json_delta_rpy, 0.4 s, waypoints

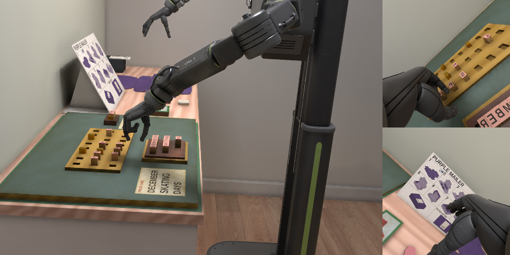R 475 -352 1100, 0 0 -100, 100 0 0, 81, tips 13 -10 103, 18 89 104, 3 90 105, -11 90 102, -24 88 86. L 488 327 886, 0 -1 -100, -100 1 0, 16, tips 12 -20 104, 13 -59 105, 5 -37 62, -8 -34 56, -18 -33 50. Base. Camera 359 1654 1343, -2 -95 -30, -100 0 6

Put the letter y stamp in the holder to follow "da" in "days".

{"right": {"position": {"x": 0.1, "y": -0.1, "z": -0.1}, "rotation": {"roll": 0.1, "pitch": 0.0, "yaw": 0.0}}, "left": {"position": {"x": 83.5, "y": 74.2, "z": -0.7}, "rotation": {"roll": 0.5, "pitch": 0.0, "yaw": 0.0}, "thumb": {"thumb_x": 0.1, "thumb_y": 0.1, "thumb_z": 0.0}, "index": {"index_x": -0.1, "index_y": 0.8, "index_z": -0.7}, "middle": {"middle_x": 0.0, "middle_y": 0.0, "middle_z": -0.2}, "ring": {"ring_x": 0.0, "ring_y": -0.7, "ring_z": -0.5}, "little": {"little_x": 0.1, "little_y": 0.0, "little_z": 0.1}}, "base": {"forward": 0.1, "left": -0.2, "turn_left": 0.0}}
